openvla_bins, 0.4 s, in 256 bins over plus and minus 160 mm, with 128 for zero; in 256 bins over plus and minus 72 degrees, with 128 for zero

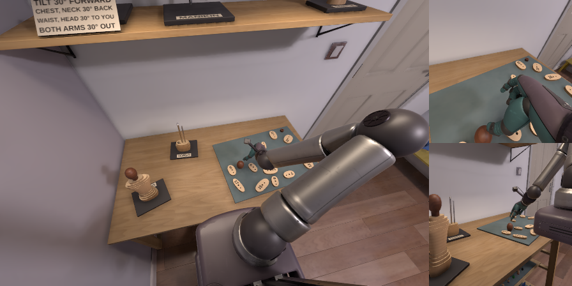R 188 56 862, -37 34 86, 59 -63 50, 49, tips 16 3 124, 15 91 126, 6 44 74, -10 40 66, -21 39 59. Base. Camera 805, 0 -62 -78

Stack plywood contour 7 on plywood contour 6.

195 152 111 128 144 148 132 128 128 128 128 128 128 128 128 128 128 128 128 128 128 128 128 128 128
